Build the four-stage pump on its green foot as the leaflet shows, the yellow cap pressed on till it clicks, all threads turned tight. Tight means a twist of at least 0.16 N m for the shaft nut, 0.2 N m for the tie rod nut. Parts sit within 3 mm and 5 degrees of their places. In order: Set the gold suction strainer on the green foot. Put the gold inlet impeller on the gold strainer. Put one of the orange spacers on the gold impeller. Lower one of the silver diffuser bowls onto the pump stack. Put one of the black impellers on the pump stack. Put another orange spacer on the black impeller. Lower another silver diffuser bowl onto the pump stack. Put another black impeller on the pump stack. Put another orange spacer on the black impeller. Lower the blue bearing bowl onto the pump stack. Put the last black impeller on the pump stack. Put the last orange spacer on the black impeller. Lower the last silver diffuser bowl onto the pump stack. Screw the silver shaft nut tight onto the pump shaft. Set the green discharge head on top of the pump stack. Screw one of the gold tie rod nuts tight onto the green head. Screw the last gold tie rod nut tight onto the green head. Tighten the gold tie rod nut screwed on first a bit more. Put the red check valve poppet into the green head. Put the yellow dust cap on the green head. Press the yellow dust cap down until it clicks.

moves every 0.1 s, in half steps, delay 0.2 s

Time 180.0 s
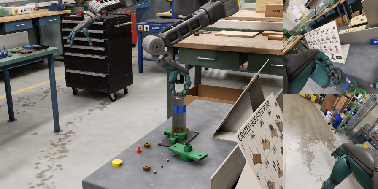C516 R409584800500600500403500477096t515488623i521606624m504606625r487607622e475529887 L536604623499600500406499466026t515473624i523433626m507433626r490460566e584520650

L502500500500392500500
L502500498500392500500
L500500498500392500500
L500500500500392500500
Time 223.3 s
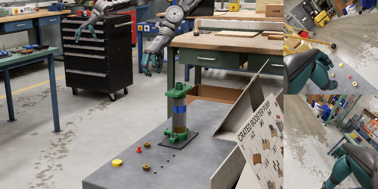C516 R414584831500600500400500497096t515488623i521606624m504606625r487607622e496529903 L509579608500600499570500572041t515481624i524426625m506425625r490460566e593480660

L494496499e502508498
hold
hold
L500500500500498500500
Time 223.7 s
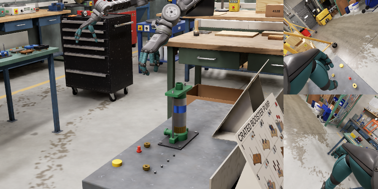C516 R414584831500600500400500497096t515488623i521606624m504606625r487607622e496529903 L507577607500600500567500574041t515481624i524426625m506425625r490460566e594484659

hold
B500500502
B500500513
B500500530
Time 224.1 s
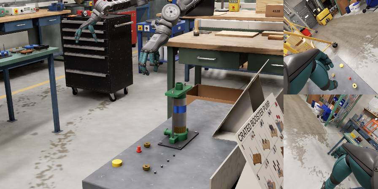C516 R414584831500600500400500497096t515488623i521606624m504606625r487607622e496529903 L507577607500600500567500575041t515481624i524426625m506425625r490460566e594484659

B500500548
B500500557
B500500555
B500500543
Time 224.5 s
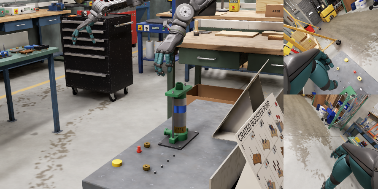C516 R411584816500600500401500487096t515488623i521606624m504606625r487607622e488529898 L525577602500600500559500581041t515481624i524426625m506425625r490460566e604484661

B500500524
hold
hold
hold
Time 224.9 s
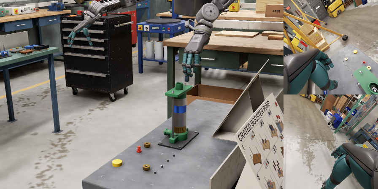C516 R410584799500600500403500477096t515488623i521606624m504606625r487607622e475529887 L545577599500600500550500586041t515481624i524426625m506425625r490460566e620484667

hold
hold
hold
L486512499500496500500t500506500i500494500m500494500
L470526498500492500500
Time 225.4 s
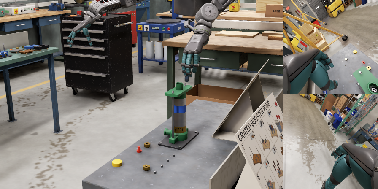C516 R409584800500600500403500477096t515488623i521606624m504606625r487607622e475529887 L545577599500600500551500586041t515481624i524426625m506425625r490460566e620484667

L446530492500486500500
L432528485500480500500
L419524478500474502500
L413524475500472500500
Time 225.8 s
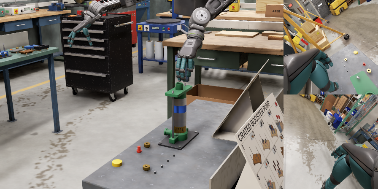C516 R410584800500600500403500477096t515488623i521606624m504606625r487607622e475529887 L537582598500600500544500590052t515487624i524420625m506420626r490460566e616488663

L420532481498470500500
L432544491498470500500
L446564503498466500500
L453578508500462500500
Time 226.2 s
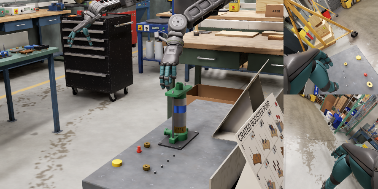C516 R409584800500600500403500477096t515488623i521606624m504606625r487607622e475529887 L521588594500600500526500597052t515487624i524420625m506419626r490460566e603498654

L460588516500460500500
L465592519500460500500
L473594521498460500500
L476596524498460500500
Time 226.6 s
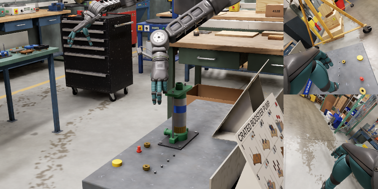C516 R409584800500600500403500477096t515488623i521606624m504606625r487607622e475529887 L511604596500600501499499600052t515487624i524420625m506419626r490460566e588509650

L478602526500460500500e419562507
L478608526500460500500
L476606524500464500500
L479606522500468500500
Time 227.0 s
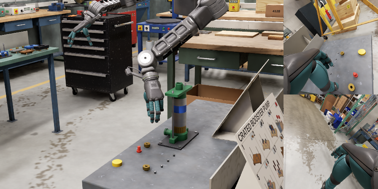C516 R410584800500600500403500477096t515488623i521606624m504606625r487607622e475529887 L507624601500600501471499596052t515487624i524420625m506419626r490460566e572522650

L484586517498476500500
L487562512498486500500
L493532503500494500500
L498512500500498500500
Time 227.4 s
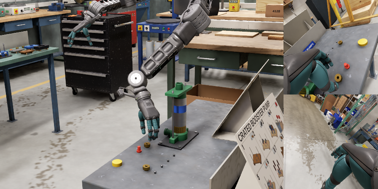C516 R409584800500600500403500477096t515488623i521606624m504606625r487607622e475529887 L503642605500600501453500588052t515487624i524420625m506419626r490460566e556537657

hold
hold
L500518500t500493500i500506500m500506500
L498534498t500487500i500512500m500512500
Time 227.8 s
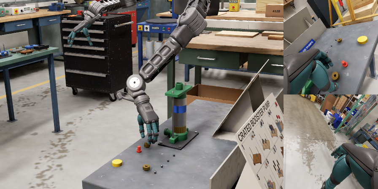C516 R409584800500600500403500477096t515488623i521606624m504606625r487607622e475529887 L502646606500600500451500587052t515487624i524420625m506419626r490460566e552540659

L500534500t500487500i500512500m500512500
L500518500t500489500i500512500m500513500
Lt500490500i500511500m500511500
Lt500497500i500505500m500506500
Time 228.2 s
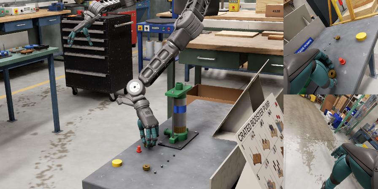C516 R409584800500600500403500477096t515488623i521606624m504606625r487607622e475529887 L502652606500600500451500587028t515474624i524432625m506431626r490460566e549544662

Lm500502499
Lt502489496i499504498m500505497r500500498
Lt502480494i498508497m500508496r500500497
Lt503478493i498509497m500510496r500500497
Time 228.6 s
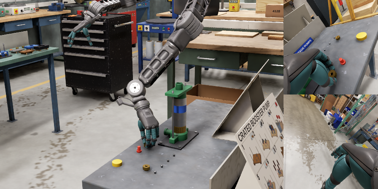C516 R409584800500600500403500477096t515488623i521606624m504606625r487607622e475529887 L502652605500600500451500587020t515472625i524437626m506437626r490460566e549544663

Lt502479493i498511496m500511495r500500497
Lr500500497
L500496500r500500497
L500482500i498511497r500499497
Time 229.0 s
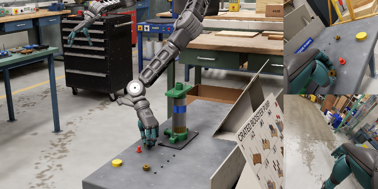C516 R409584800500600500403500477096t515488623i521606624m504606625r487607622e475529887 L502652605500600500451500587018t515470624i524437625m507438625r490459562e549544663

L500464502500498500500
L500452510500492500500m499511496r500499497
L496448526500488500500
L495440550500478500500
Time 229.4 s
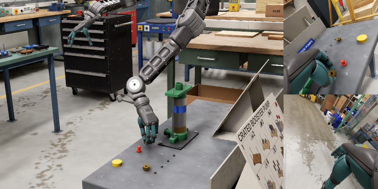C516 R409584800500600500403500477096t515488623i521606624m504606625r487607622e475529887 L502647606500600500450500587018t515470624i524438625m507438625r490459558e551542661

L496432567500470500500r500499499
L500430576502464500500
L504434575502462500500
L511436572502460498500
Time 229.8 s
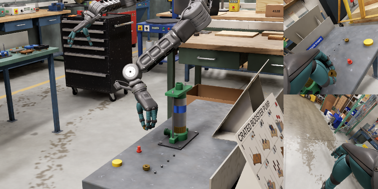C516 R410584800500600500403500477096t515488623i521606624m504606625r487607622e475529887 L501635616500600499436500577017t515470624i524437626m506438626r490458556e556534656

L517438565500460498500
L522438558500460498500
L527440553502460500500
L533438544502460500500
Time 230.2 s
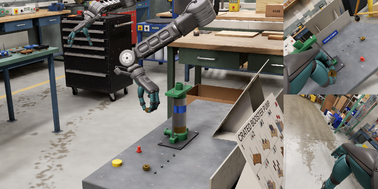C516 R409584800500600500403500477096t515488623i521606624m504606625r487607622e475529887 L504621630500600499418500557017t515470624i524437626m506438626r490457556e561529653

L541438538500460498500
L549438529500460498500
L555438522502460500500
L563438512502460500500
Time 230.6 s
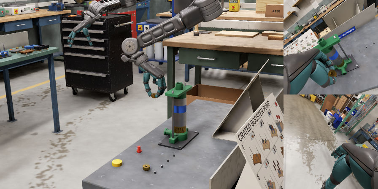C516 R409584800500600500403500477096t515488623i521606624m504606625r487607622e475529887 L512609639500600499405500533017t515470624i524437626m506438626r490457556e567523651

L571440503502460498500
L580444491502462498500
L586450482500464500500
L579464476500470500500
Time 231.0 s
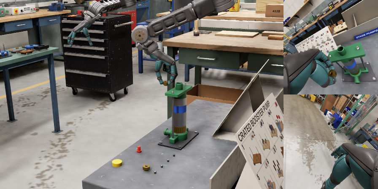C516 R409584800500600500403500477096t515488623i521606624m504606625r487607622e475529887 L525596641500600500400500506017t515470624i524437626m506438626r490457556e579515649

L564482477500478500500
L547502484502486498500
L533514491502490498500
L515514497
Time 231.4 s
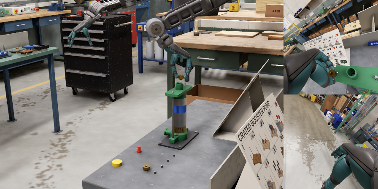C516 R409584800500600500403500477096t515488623i521606624m504606625r487607622e475529887 L540590636499600500401499486017t515470624i524437626m506438626r490457556e592505651

L504506499
hold
hold
L500508500
L500514500
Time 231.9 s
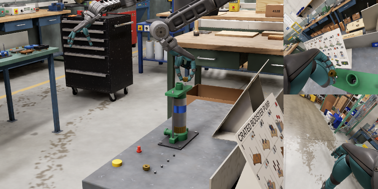C516 R409584800500600500403500477096t515488623i521606624m504606625r487607622e475529887 L543592635500600501401500483017t515470624i524437626m506438626r490457556e594504651

L500518500
L500516500
hold
L500504500
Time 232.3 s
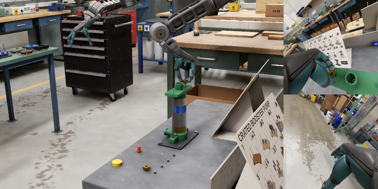C516 R409584800500600500403500477096t515488623i521606624m504606625r487607622e475529887 L543595635500600501401500483017t515470624i524437626m506438626r490457556e593505651

hold
hold
L500502500498510500500t503481494i498510497m499510496
L500502502498524500500t503482495
L500504502500540500500t503483495i498509497m500509496
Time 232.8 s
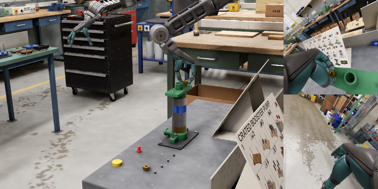C516 R409584800500600500403500477096t515488623i521606624m504606625r487607622e475529887 L543596635500600501401500483017t515470624i524438626m506438626r490457556e592505651

L500504500500554500500t502484495
L500504500500576502500t501484495i499509497m500507497
L500502500500598502500
L500502500500610500500t500484495e536472514
